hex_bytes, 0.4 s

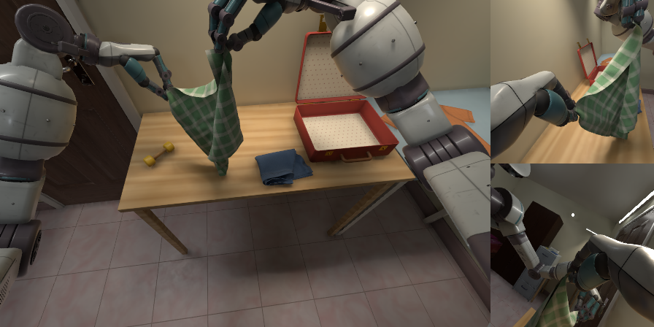R -40 183 416, -65 70 -30, -64 -71 -28, 0, tips 20 57 150, 28 69 154, 6 63 152. L -224 344 502, 41 91 -10, -64 21 -74, 0, tips 20 -50 154, 30 -64 155, 6 -56 152. Base. Head -6 54. Camera 599, 0 81 59, 100 0 0

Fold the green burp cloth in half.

86471E79E81B6A996AFFF80080080080080080080080080089A82F7048DD74282BFFF800800800800800800800800800800800800800800
